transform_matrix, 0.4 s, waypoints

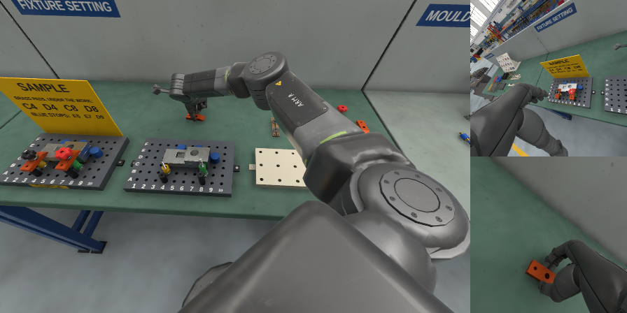R 665 -313 15, 0 0 -100, 69 -72 0, 23, tips 15 25 124, 23 63 125, 6 63 125, -10 41 58, -21 41 53. L 429 165 429, 0 0 -100, -100 0 0, 96, tips 15 12 123, 21 -106 124, 4 -106 125, -13 -107 122, -28 -104 102. Base. Head -38 51. Camera 59 -47 545, 48 -39 -79, -62 -79 1
right matrix: 0.721 0.692 -0.003 0.665 0.692 -0.721 -0.003 -0.313 -0.004 0.000 -1.000 0.015; gripper: 0.023; thumb: 0.015 0.025 0.124; index: 0.023 0.063 0.125; middle: 0.006 0.063 0.125; ring: -0.010 0.041 0.058; little: -0.021 0.041 0.053
left matrix: 0.001 -1.000 -0.003 0.429 -1.000 -0.001 0.001 0.165 -0.001 0.003 -1.000 0.429; gripper: 0.096; thumb: 0.015 0.012 0.123; index: 0.021 -0.106 0.124; middle: 0.004 -0.106 0.125; ring: -0.013 -0.107 0.122; little: -0.028 -0.104 0.102
base: 0.000 0.000 0.000
head: -0.666 0.894

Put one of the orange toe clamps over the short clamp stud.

right matrix: 0.588 0.809 0.001 0.653 0.809 -0.588 0.003 -0.300 0.003 -0.001 -1.000 0.058; gripper: 0.008; thumb: 0.017 0.048 0.118; index: 0.022 0.052 0.122; middle: 0.006 0.052 0.121; ring: -0.011 0.042 0.056; little: -0.021 0.042 0.051
head: -0.667 0.894
